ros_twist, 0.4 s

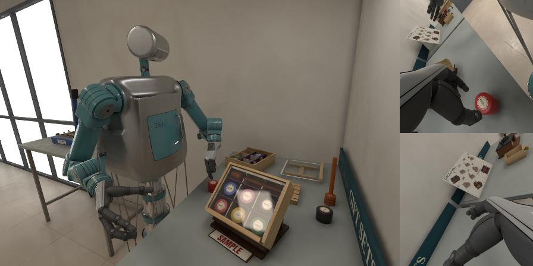R 349 -388 207, 90 40 -17, 35 -90 -27, 96, tips 15 -12 123, 21 106 124, 4 106 125. L 312 66 88, 9 7 -99, -24 97 5, 31, tips 16 -15 124, 15 -78 126, 6 -43 74. Base. Camera 694 -676 499, -49 83 -26, 87 49 -5

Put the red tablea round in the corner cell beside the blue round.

right_twist: {linear: {x: 0.000, y: 0.000, z: 0.000}, angular: {x: 0.00, y: 0.00, z: 0.00}}
right_gripper: {position: 0.096}
right_thumb: {thumb_x: 0.000, thumb_y: 0.000, thumb_z: 0.000}
right_index: {index_x: 0.000, index_y: 0.000, index_z: 0.000}
right_middle: {middle_x: 0.000, middle_y: 0.000, middle_z: 0.000}
left_twist: {linear: {x: -0.001, y: -0.003, z: -0.011}, angular: {x: 0.00, y: 0.00, z: 0.00}}
left_gripper: {position: 0.031}
left_thumb: {thumb_x: 0.000, thumb_y: 0.000, thumb_z: 0.000}
left_index: {index_x: 0.000, index_y: 0.000, index_z: 0.000}
left_middle: {middle_x: 0.000, middle_y: 0.000, middle_z: 0.000}
cmd_vel: {linear: {x: 0.000, y: 0.000}, angular: {z: 0.000}}
